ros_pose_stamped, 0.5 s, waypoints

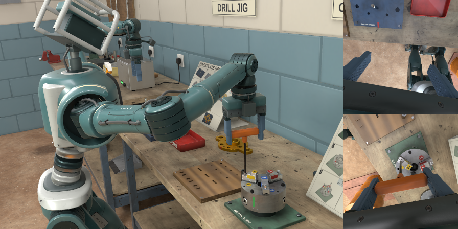R 465 -333 231, 1 0 -100, 100 -7 1, 83. L 270 318 311, 0 0 -100, 0 -100 0, 110. Base. Camera 48 -1234 628, 22 93 -31, 97 -25 -7
right_pose: {position: {x: 0.4645, y: -0.3327, z: 0.2308}, orientation: {x: 0.731, y: 0.682, z: 0.006, w: 0.002}}
right_gripper: {position: 0.0833}
left_pose: {position: {x: 0.2695, y: 0.3181, z: 0.3113}, orientation: {x: 1.000, y: 0.001, z: 0.000, w: 0.001}}
left_gripper: {position: 0.1100}
base: {forward: 0.0000, left: 0.0000, turn_left: 0.000}

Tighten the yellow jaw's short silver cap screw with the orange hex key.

right_pose: {position: {x: 0.4643, y: -0.3332, z: 0.2347}, orientation: {x: 0.898, y: 0.440, z: 0.003, w: 0.002}}
right_gripper: {position: 0.0734}
left_pose: {position: {x: 0.2693, y: 0.3180, z: 0.3116}, orientation: {x: 1.000, y: 0.001, z: 0.001, w: 0.001}}
base: {forward: 0.0000, left: 0.0001, turn_left: 0.000}
